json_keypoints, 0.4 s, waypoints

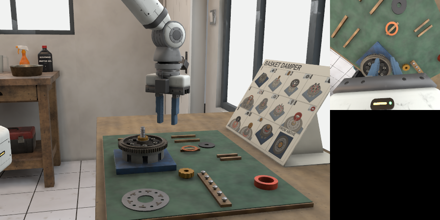R 546 289 944, -1 -1 -100, 89 -46 0, 31. Base. Camera 522 -593 1155, 2 98 -21, 100 -2 0
{"arm": {"points": [546.9, 290.0, 1064.2, 522.9, 300.9, 944.4, 568.7, 277.5, 944.1]}, "base": [0.0, 0.0, 0.000]}

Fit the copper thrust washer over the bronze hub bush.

{"arm": {"points": [612.6, 347.0, 1004.1, 578.8, 369.6, 884.0, 646.1, 322.8, 884.2]}, "base": [0.1, 0.0, 0.000]}
